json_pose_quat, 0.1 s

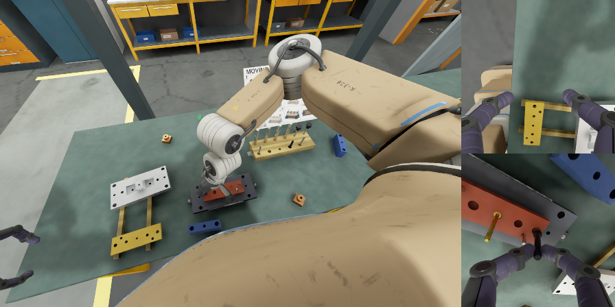R 300 -37 99, 18 21 -96, -30 94 15, 4, tips 0 -11 145, 0 9 146. L 288 420 172, 0 0 -100, 100 0 0, 59, tips 0 38 146, 0 -38 146. Base. Head -24 56. Camera 81 -27 631, 51 -23 -83, -41 -91 0
{"right": {"position": [0.300, -0.037, 0.099], "rotation": [0.108, -0.142, 0.980, 0.092], "gripper": 0.004, "thumb": [0.000, -0.011, 0.145], "index": [0.000, 0.009, 0.146]}, "left": {"position": [0.288, 0.420, 0.172], "rotation": [0.001, 0.707, 0.707, -0.001], "gripper": 0.059, "thumb": [0.000, 0.038, 0.146], "index": [0.000, -0.038, 0.146]}, "base": [0.000, 0.000, 0.000], "head": [-0.426, 0.976]}

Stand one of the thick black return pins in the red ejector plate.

{"right": {"position": [0.300, -0.038, 0.095], "rotation": [0.109, -0.141, 0.979, 0.094], "gripper": 0.000, "thumb": [0.000, -0.001, 0.140], "index": [0.000, -0.007, 0.138]}, "left": {"position": [0.288, 0.419, 0.172], "thumb": [0.000, 0.039, 0.146]}}
